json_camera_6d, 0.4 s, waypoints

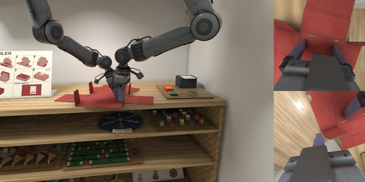R -74 34 960, -8 93 37, 27 -33 90, 0. L -95 28 1141, 40 89 20, -6 24 -97, 93. Base. Camera 324, 0 -97 -24
{"right": {"position": [-0.074, 0.034, 0.960], "rotation": [-0.960, -0.173, 0.219, 0.266, -0.333, 0.904], "gripper": 0.000}, "left": {"position": [-0.095, 0.028, 1.141], "rotation": [0.913, -0.379, -0.152, -0.061, 0.242, -0.968], "gripper": 0.093}, "base": [0.000, 0.000, 0.000]}

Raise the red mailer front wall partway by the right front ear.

{"right": {"position": [-0.057, 0.039, 0.962], "rotation": [-0.992, -0.122, 0.037, 0.080, -0.373, 0.925], "gripper": 0.000}, "left": {"position": [-0.095, 0.039, 1.143], "rotation": [0.914, -0.378, -0.150, -0.060, 0.239, -0.969], "gripper": 0.094}, "base": [0.000, 0.000, 0.000]}
